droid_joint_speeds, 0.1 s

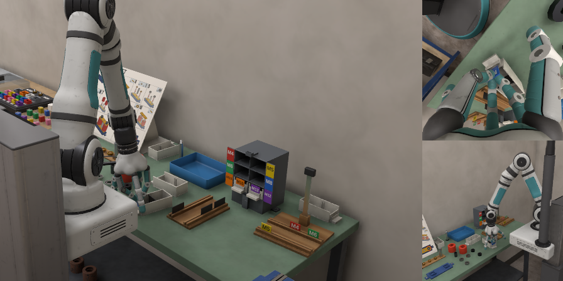R joints -33 17 138 -20 28 61, 369 151 55, 7 -15 -99, 98 -18 9, 0, tips 0 -6 146, 89 -29 145, 6 6 149, -6 7 147, -90 -29 145. Torso joints 710. Base. Camera -561 -976 852, 69 62 -38, 68 -73 4

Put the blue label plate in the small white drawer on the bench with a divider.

[0.01, 0.03, 0.01, -0.03, -0.07, 0.03, 1.00, 0.000, 0.000, 0.000, 0.000, 0.000, 0.000, 0.000, 0.000, 0.000, 0.000, 0.000, 0.000, 0.000, 0.000, 0.000, 0.000, 0.000, 0.000, 0.00]
